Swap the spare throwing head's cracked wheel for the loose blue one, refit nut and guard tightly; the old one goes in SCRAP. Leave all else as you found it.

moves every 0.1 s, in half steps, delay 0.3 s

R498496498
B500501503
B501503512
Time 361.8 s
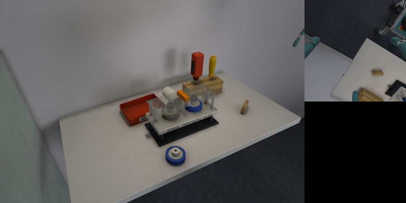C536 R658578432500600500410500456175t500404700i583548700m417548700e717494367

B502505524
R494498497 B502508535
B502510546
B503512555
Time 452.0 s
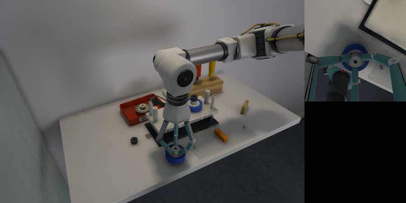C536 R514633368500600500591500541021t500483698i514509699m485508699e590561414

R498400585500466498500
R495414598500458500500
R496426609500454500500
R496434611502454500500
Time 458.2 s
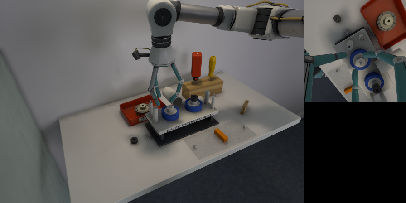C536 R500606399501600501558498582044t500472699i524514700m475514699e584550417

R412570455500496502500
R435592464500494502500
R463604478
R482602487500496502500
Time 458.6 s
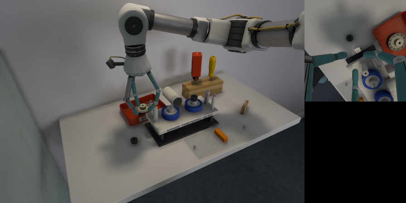C536 R481612390501600501556499583044t500472699i524514700m475514699e565558411

R495582495
R500560498
R500532498
hold
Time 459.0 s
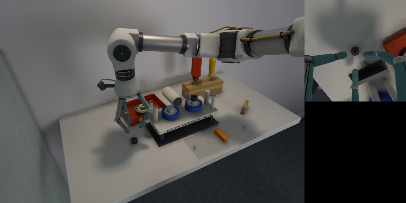C536 R476629387501600500554499584044t500472699i524514700m475514699e562564408

hold
hold
hold
R503510496
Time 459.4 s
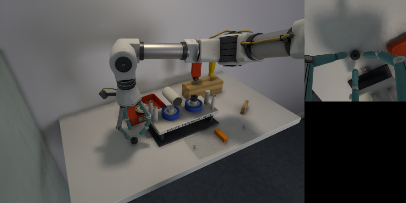C536 R476634387500600500553500585044t500472699i524514700m475514699e563565407

R501524496
R501538496
R500542498
R503540496
R503532496
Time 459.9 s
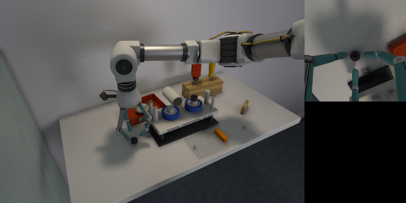C536 R476637387500600500553500584044t500472699i524514700m475514699e563567407

R502518498
hold
hold
hold
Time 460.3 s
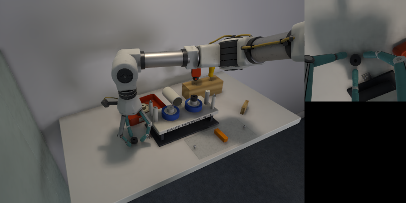C536 R476643387500600500553500585044t500472699i524514700m475514699e563569406

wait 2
Rt500505500i496497500m504498500
hold
Rt500505500i496497500m504498500
Rt500505500i495498500m504498500
Rt500505500i495498500m504498500
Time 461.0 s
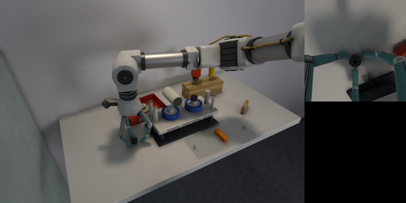C536 R476644387500600500553500585038t500475699i522512700m477513699e564569406

Rt500505500i495498500m504498500
Rt500505500i496497500m504498500
Rt500500499i500499500m504497500
Rt500504498i494496497m505496498
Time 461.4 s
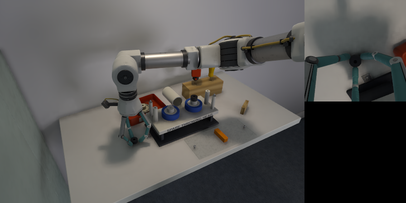C536 R476644387500600500553500585026t500481699i516510700m482511699e564569406

Rt500510497i487492495m511493496
hold
Rm511494496
hold
